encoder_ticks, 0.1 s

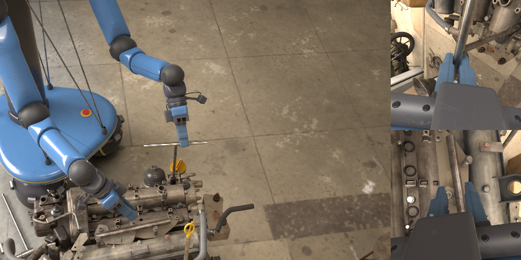R joints 18 30 75 28 -74 -77, 719 -322 630, 60 27 -75, 72 -58 37, 28. L joints -19 38 78 14 -73 -115, 731 -62 735, 56 -44 -70, -48 53 -71, 10. Torso joints 382. Camera 1312 -1046 2103, -32 58 -75, 82 56 8
2256,2393,2896,2364,1208,1173,28,1833,2486,2934,2207,1217,742,10,382

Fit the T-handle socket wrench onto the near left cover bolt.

2247,2412,2833,2366,1251,1159,28,1833,2483,2936,2207,1218,742,0,382
